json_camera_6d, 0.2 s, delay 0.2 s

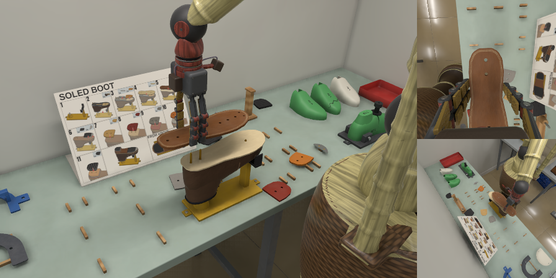R -52 -24 1019, -3 83 56, -56 -48 67, 73. Base. Camera 835, 2 -83 -56
{"arm": {"position": [-0.052, -0.024, 1.019], "rotation": [-0.827, 0.295, -0.479, -0.561, -0.479, 0.675], "gripper": 0.073}, "base": [0.000, 0.000, 0.000]}

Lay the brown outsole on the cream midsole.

{"arm": {"position": [0.006, -0.012, 1.053], "rotation": [-0.828, 0.305, -0.471, -0.561, -0.477, 0.677], "gripper": 0.066}, "base": [0.000, 0.000, 0.000]}
